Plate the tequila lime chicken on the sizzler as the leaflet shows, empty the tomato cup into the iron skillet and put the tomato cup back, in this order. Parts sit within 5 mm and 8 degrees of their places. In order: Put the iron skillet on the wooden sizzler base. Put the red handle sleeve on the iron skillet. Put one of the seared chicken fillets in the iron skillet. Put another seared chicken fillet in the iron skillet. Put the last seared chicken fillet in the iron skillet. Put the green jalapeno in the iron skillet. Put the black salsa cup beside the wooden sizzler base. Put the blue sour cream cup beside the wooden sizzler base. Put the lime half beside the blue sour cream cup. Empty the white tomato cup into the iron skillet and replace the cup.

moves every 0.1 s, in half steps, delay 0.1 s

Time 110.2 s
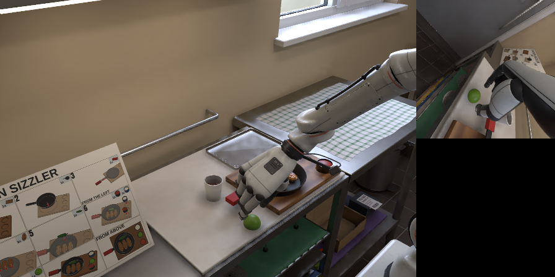C530 R531680463478594526425500434037t521526676i521607678m509562606r486557594l470555585e612549410

R502510500t500502500i500498500
R502524498t500503500i500497500r500500499
R502534500t501510499i501491499m500500497r500501497l500501498
R500534500t500502500i500498500m499500500r499500500l500501500
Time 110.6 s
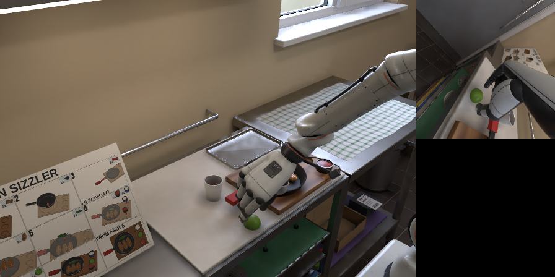C530 R531685463478594526425500434031t522530676i522602678m509562605r486557593l470556584e610550413

R502526500i500502500r500500501l500500501
R502514500t499496501m500500502
R502504500
Rt500499500
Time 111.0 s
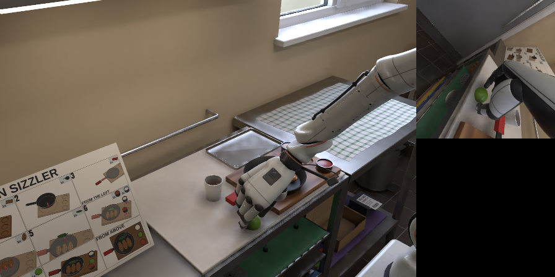C530 R531689463478594526425500434033t521529677i522604678m509562606r486557594l470556585e608550416

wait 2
Rt500503500i499498500
Rt500509500i499493500
Rt500510500i500489500
Rt501503500i501497500m500500499r500500499l501500499
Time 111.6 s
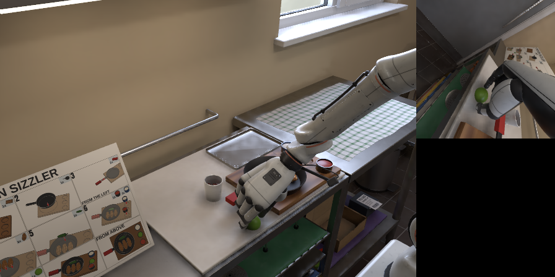C530 R531689463478594526425500434025t521535676i521600678m509562606r486557594l470556585e608550416

Rt501505499i501494499m500500496r500500496l501500497
Rt501510498i501490498m500499495l501500496
R502496500m500500495r500500496l501501496
R502484500t501511498i501490498m500500495r500500496l501501496
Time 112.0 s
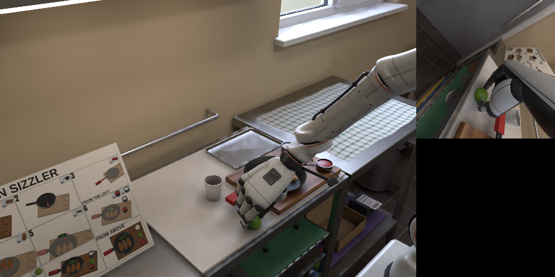C530 R531688463478594526425500434020t522538676i522596678m509562601r486557590l470556581e608550415

R505470503500502502500t500511498m500500496r500500496l501501497
R511450514500508502500i501490498m500500496r500501496l500501497
R517440529498512500500m500500496r500501496l500500497
R531446551500518500500m500500496r499501496l500501497
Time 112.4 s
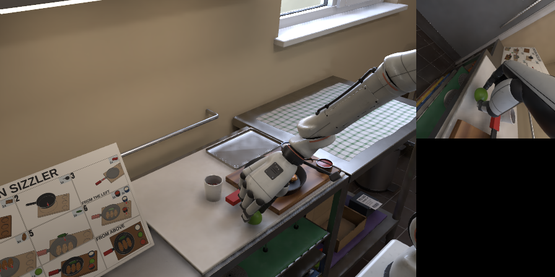C530 R532680465477594527422499437019t521539676i522596678m509562595r486558585l470557577e613549409

R545462573500522500500m500500496r499501496l500501497
R553476582500522498500
R556488586500524498500t501510498m500501497r500502498l500501498
R556492586500524498500
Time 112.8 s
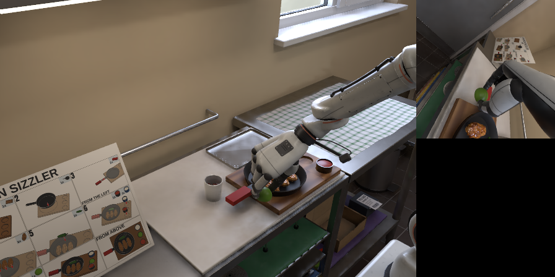C530 R542673480482594529414499450019t521539676i522596678m509562591r486558581l469558573e616549410

R558494585502524498500
R558498585501524496500m500501500r499502499
R558500585502524498500
R557500583502522498500
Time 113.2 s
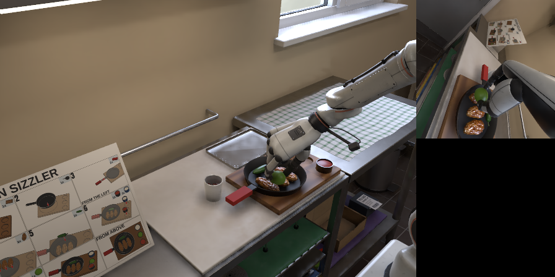C530 R555672499487594531406499466020t521539676i522596678m509563589r486561580l469559572e616550416

R557500583502524498500
R558500585504524497500
R559502583504524497500
R559504583502524498500
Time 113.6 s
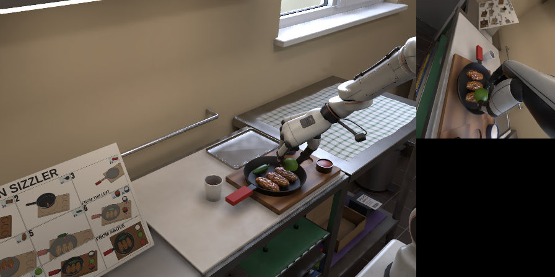C530 R567672518493594533402499482020t521539676i522596678m509564589r485561579l469559572e617552425

R559510581502522500500
R554518576504522499500
R546526567504520497500
R533528547502514498500
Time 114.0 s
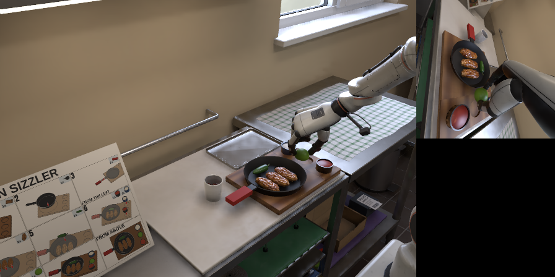C530 R580675535499594534400499499020t521539676i522596678m509564589r485561579l469559572e619556435

R521528529502510498500
R510516512
R502504502
R500500498502500500500
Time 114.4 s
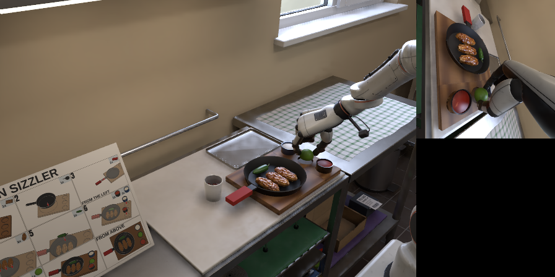C530 R584680541502594534400500505020t521539676i522596678m509564589r485561579l469559572e619558439

hold
hold
R497504494498500500500
R495512493496500499500
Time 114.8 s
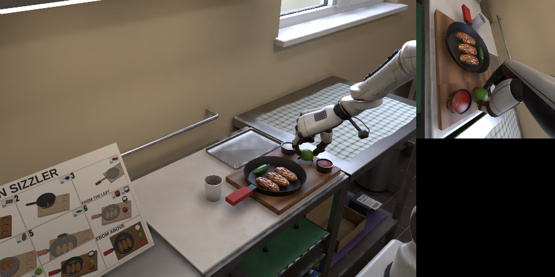C530 R584681541502594534400500505020t521539676i522596678m509564589r485561579l469559572e619558439

R497514496496500499500
R500512498496500501500
hold
hold
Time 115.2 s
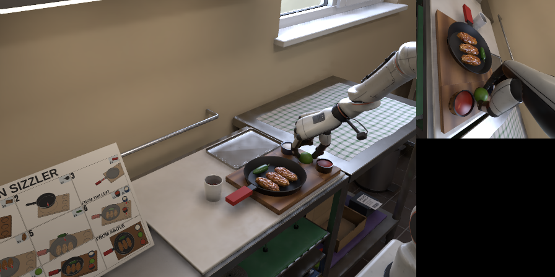C530 R583684540502595531400500505020t521539676i522596678m509564589r485561579l469559572e619559441

hold
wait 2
Rt502511498
hold
hold
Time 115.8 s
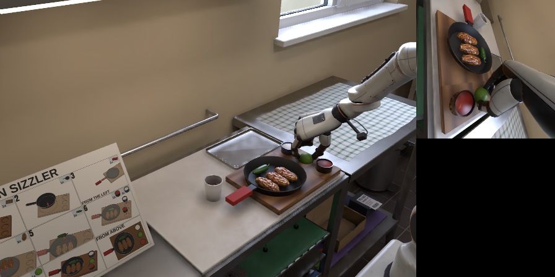C530 R583684540502595531400500505020t522539677i522596678m509564589r485561579l469559572e619559441

R499498496
hold
hold
hold
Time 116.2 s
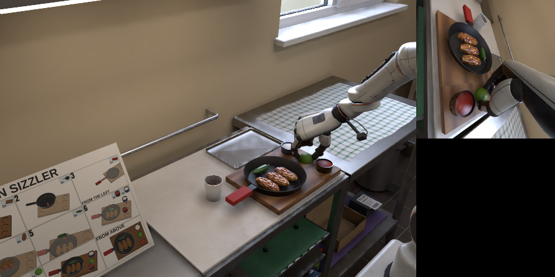C530 R583684540502595531400500505020t522539677i522596678m509564589r485561579l469559572e619559441

R502500500t500505499i500495499
R502500500502500500500t501500500i500499500
Rt500499500i500501500
R500498498502500500500t500499500i500502500
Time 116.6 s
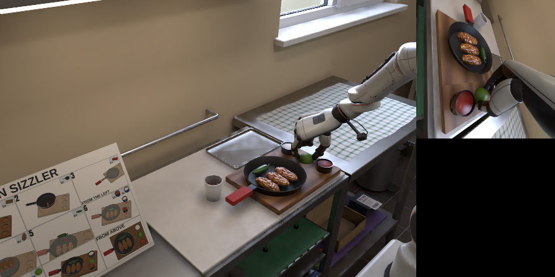C530 R583684540502595531400500505022t522538677i521597678m509564589r485561579l469559572e619559441

Rt500498500
Rt499493500i500506500m500499505r500499502l500499502
Rt499493500i500505500m500498510r500497509l501497508
R502490498i500503500m500498511r500498506l501498505
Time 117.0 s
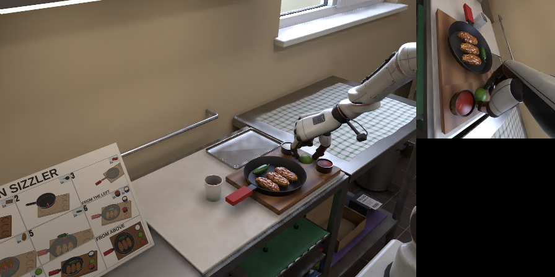C530 R583684540502595532400501505028t522533677i521602678m509563593r486560581l469558574e619559441

R500480498m499500508r501496506l502497505
R495460497496500501500m499500506r500498505l501498504
R491442494490500502500r500498504
R475430486482500503500r500500503l500500502
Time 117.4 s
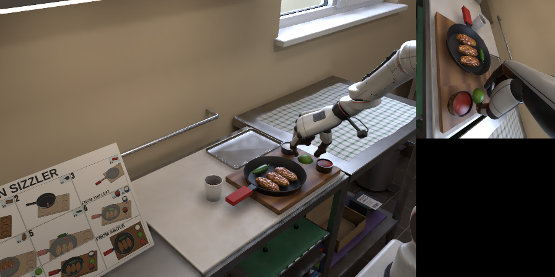C530 R583678540502595530400500505031t521530677i521604678m509561604r486556590l470554582e619557438

R455428477474500505500r500501502l500501502
R436442469468500506500m500501501r500501502
R425464465464500504500l500501502
R418482462462500505500
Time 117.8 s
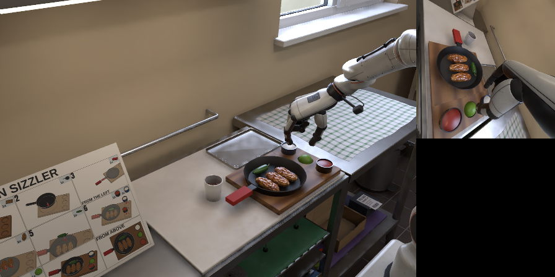C530 R572665533498599511400498505031t521530677i521604678m509561605r486557593l469555584e616557438

R418490462462500505500
R418494460464500502500l501500500
R416496460464500502500
R416498460464500504500
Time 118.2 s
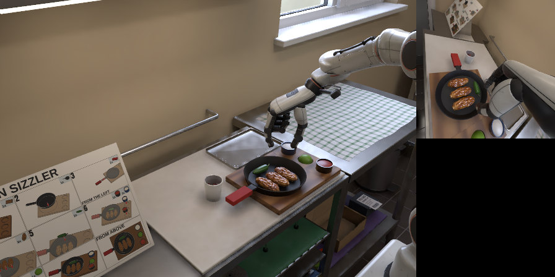C530 R553662524498599484400498505031t521530677i521604678m509562605r486557593l470556585e609562445

R418502460464500504500
R417504458464502504500
R417504458464502502500
R415504458464500502500
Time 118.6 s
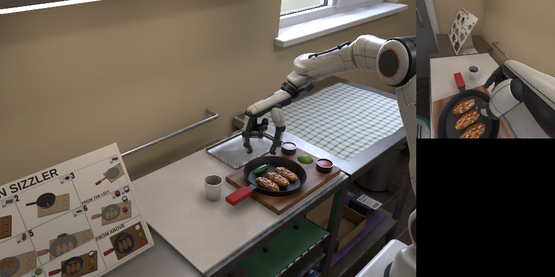C530 R535662514496591458400499506031t521530677i521604678m509562605r486557593l470556585e601570453

R416506460464500504500
R417510458464502504500
R417514458464502502500
R422520461464502502500
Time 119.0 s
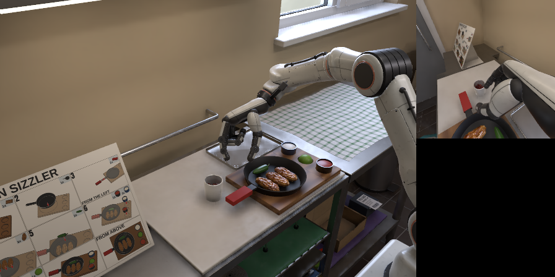C530 R517663504496576436400499506031t521530677i521604678m509562605r486557593l470556585e592580461

R431528465468502502500
R453532474476502502500
R471532483482502503500
R484520493490502502500
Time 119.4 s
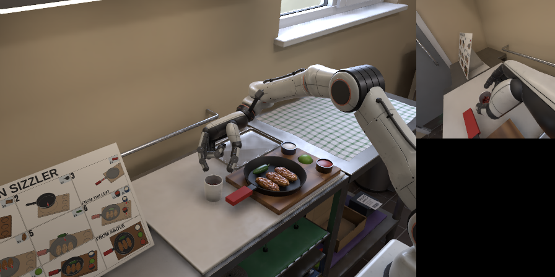C530 R503669496496561421400501506031t521530677i521604678m509562605r486557593l470556585e584592466

hold
R502498500
hold
hold
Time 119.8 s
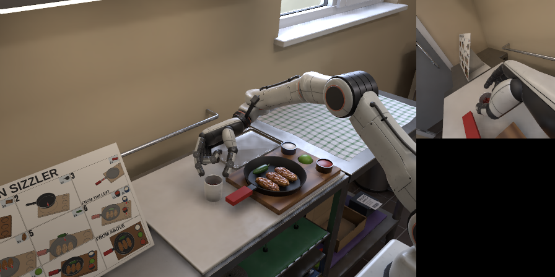C530 R502671496495559419400500506031t521530677i521604678m509562605r486557593l470556585e584593467

hold
R502510498t500496500i500504500
R500522498t500490500i500509500
R500528498t500490500i500509500
R500528500
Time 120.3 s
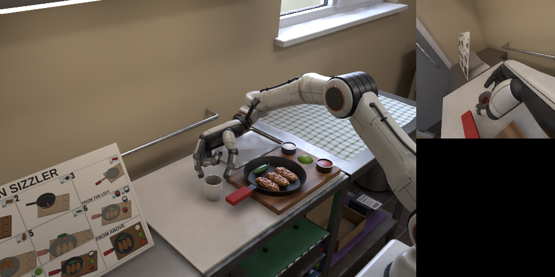C530 R502674496495559419400500507042t521523677i521610678m509562605r486557593l470556585e583595468

R502526500500500502500
R502524500
R502520498500500500500
R502516498
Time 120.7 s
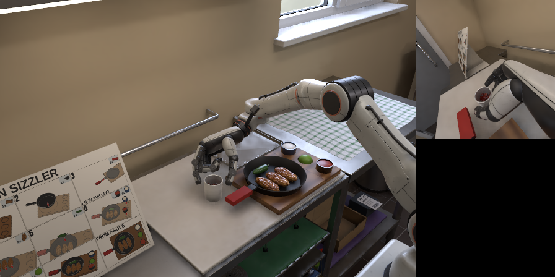C530 R502680496495559419400500506047t521519677i521613678m509562605r486557593l470556585e583598469

R502508498
hold
hold
hold
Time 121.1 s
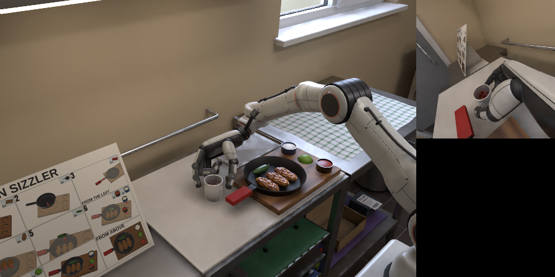C530 R502682496495559419400500506047t521519677i521614678m509562605r486557593l470556585e583599469

Rt500508500i500494500
Rt500514500i500489500
Rt500513500i500488500
Rt500503499i500497499
Rt501510498i501489498m500500497r500501498l500500498
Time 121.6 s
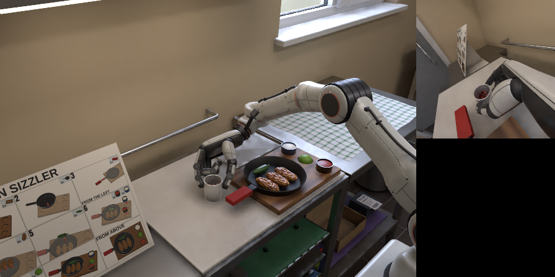C530 R502682496495559419400500506032t521530677i521605678m509562605r486557593l470556585e583598469

Rt502522495i503478495m500499495r500500496l500500496
Rt503529493i504471493m500500495r500500496l501500496
R500498500i503472493m500500495r500500496l501501496
R502490500t503531492i503470492m500500496r500500496l501501496
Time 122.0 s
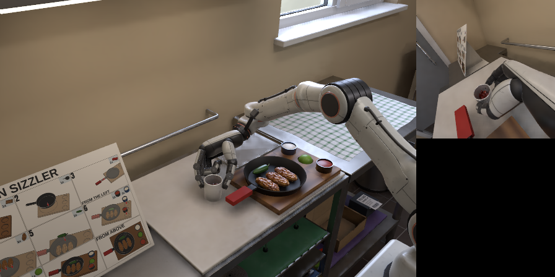C530 R502682496495559419400500506030t521531676i522603678m509562599r486557589l470556580e582599469

R502476500m500500496r500501496
R504458501505498505500m500500496r500501496l500501497
R505440505514494510500m501500496r499501496l500501497
R512430510521492515500m501500496r499501496l500501497
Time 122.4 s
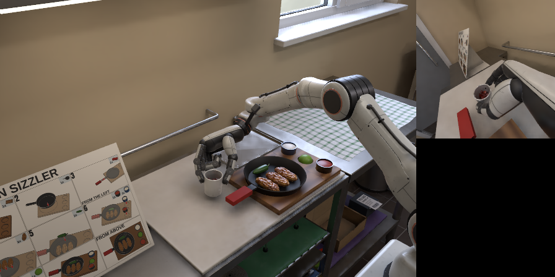C530 R502674497494562422400496504029t521532676i522603678m509562594r486558583l470558575e584594467

R522428519524490520500m500501496l500501497
R535440528526490522500
R548458540526490522500m500502498r500502499l500501499
R557474545526490522500
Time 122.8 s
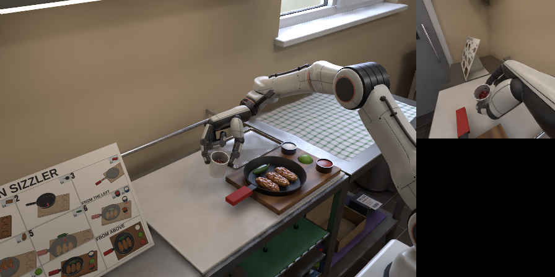C530 R509662504488576436402480495030t521532676i522603678m509563589r486559580l469559573e590585464

R561486546524490522500
R561492548524490522500r499502499
R563498548526490522500
R561504546524492522500
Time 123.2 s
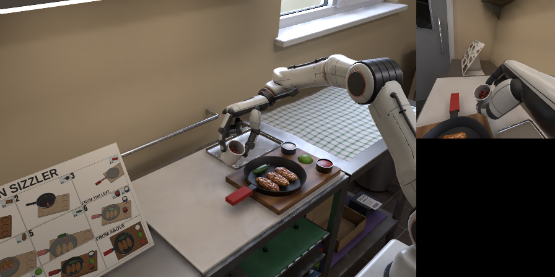C530 R521661516478584451408466483031t521532676i522603678m509564589r485561580l469559573e597584466

R561510544524492522500
R546518532524488522500
R524520512522484521500
R510516496521482517500
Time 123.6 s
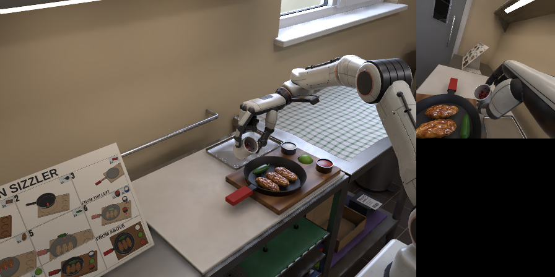C530 R530665524466587465417455468031t521531676i522602678m509564589r485561580l469560572e602586469

R504510489521480517500
R502506486522480519500
R502506486522480521500
R504506487522480521500
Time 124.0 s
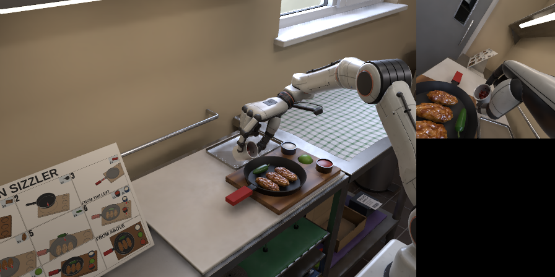C530 R530667522458587474430451448031t522531676i522602678m509564589r485561580l469560572e602585469

R506508487522482521500
R506508487520482521500
R508510486520482523500
R508512488520482523500
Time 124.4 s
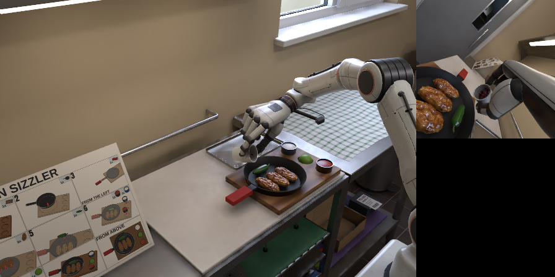C530 R531669520446583482447451431031t522531676i522602678m509564589r485561580l469560572e603585468

R508510488520482523500
R508510488520484523500
R510508488521484525500
R510504490521486525500
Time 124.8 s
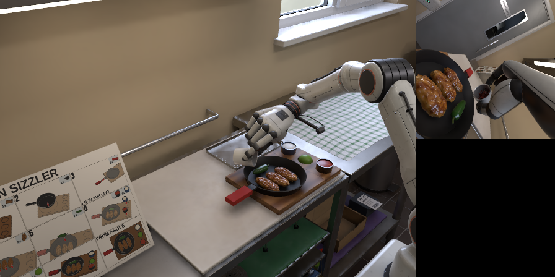C530 R532671518434574488465455418031t522531676i522602678m509564589r485561580l469560572e604585469

R510502490518488521500
R510500490515490518500
R507498495511492514500
R506498497508494509500
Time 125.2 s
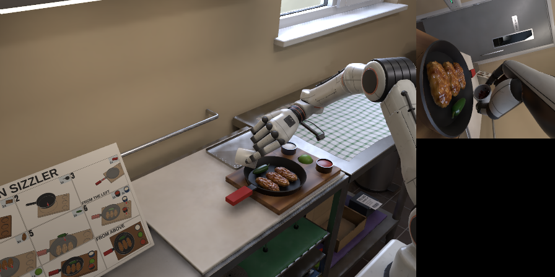C530 R533671517424565491478462410031t522531676i522602678m509564589r485561580l469560572e606584469

hold
hold
hold
hold
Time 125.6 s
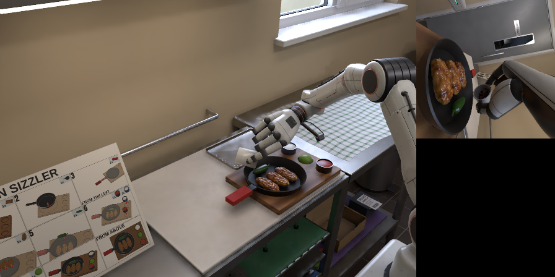C530 R534671517424564491479463410031t522531676i522602678m509564589r485561580l469560572e606585469

hold
R504498499503498506500
R508498499506496511500
R510500500506496511500
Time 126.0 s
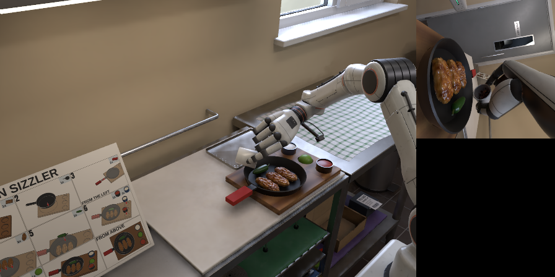C530 R534671517421561491482464409031t522531676i522602678m509564589r485561580l469560572e606585469

R508498501508498511500
R508498501510498510500
R508498501510496510500
R510500500510496510500
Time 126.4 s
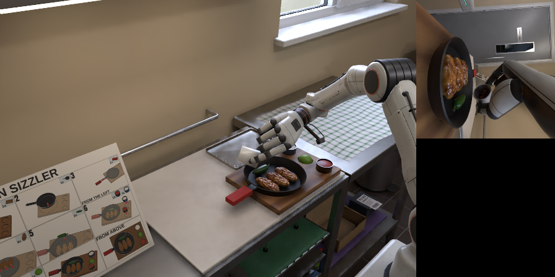C530 R536671518417555494487469406031t522531676i522602678m509564589r485561580l469560572e607585470

R510500500510498510500
R508500501508498511500
R506500501508498511500
R504500499
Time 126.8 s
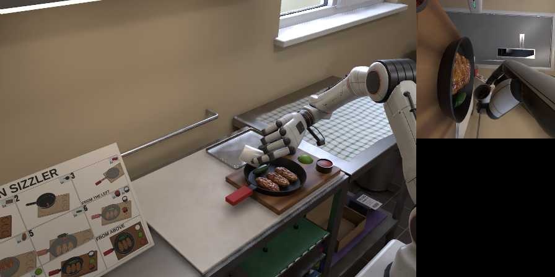C530 R537671518413548496491474404031t522531676i522602678m509564589r485561580l469560572e609586470

R504498497502500502500
hold
hold
hold
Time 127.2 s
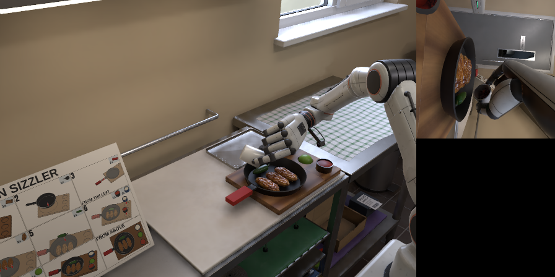C530 R537671518412548496491475404031t522531676i522602678m509564589r485561580l469560572e609586470

hold
hold
hold
hold
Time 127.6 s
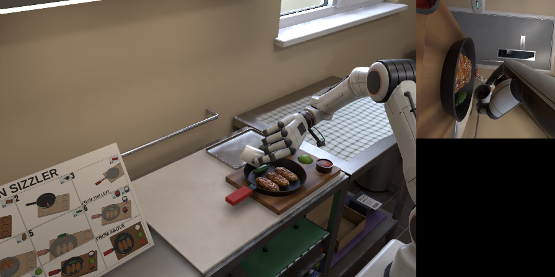C530 R537671518412548496491475404031t522531676i522602678m509564589r485561580l469560572e609586470

R504498499507500505500
R508498499512500510500
R512498500512500512500
R512500500512498512500
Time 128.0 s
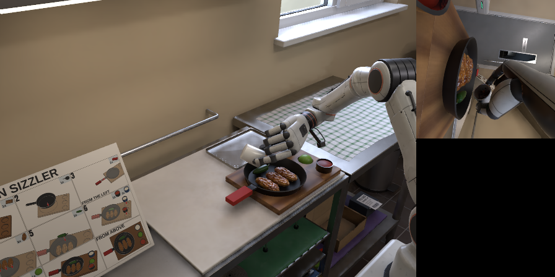C530 R539671519409542499492481402031t522531676i522602678m509564589r485561580l469560572e610585470

R510500500512498512500
R508500501510500512500
R508500501510500512500
R510500500512498510500
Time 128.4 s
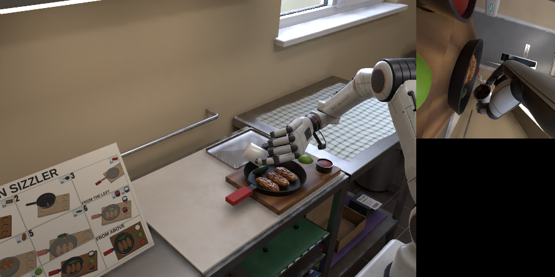C530 R540671519406534502494489401031t522531676i522602678m509564589r485561580l469560572e612585470

hold
R502498500502500502500
hold
hold
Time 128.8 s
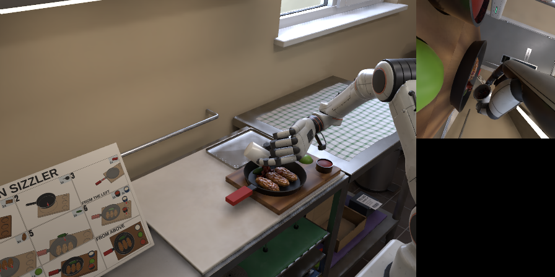C530 R541671520405531503495492400031t522532676i522602678m509564589r485561580l469560572e612585471

hold
hold
hold
hold
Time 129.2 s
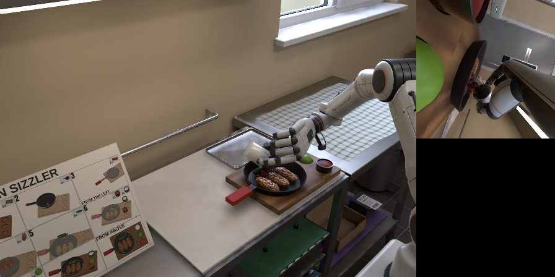C530 R541671520405531503495492400031t522532676i522602678m509564589r485561580l469560572e612585471

hold
hold
hold
hold
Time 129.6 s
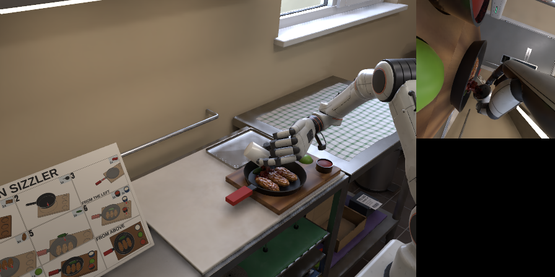C530 R541671520405531503495492400031t522532676i522602678m509564589r485561580l469560572e612585471

hold
hold
hold
hold
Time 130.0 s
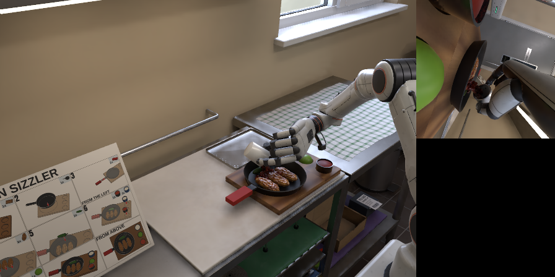C530 R541671520405531503495492400031t522532676i522602678m509564589r485561580l469560572e612585471

hold
R501498496502500500500
R497498492510504500500
R492498487518506501500
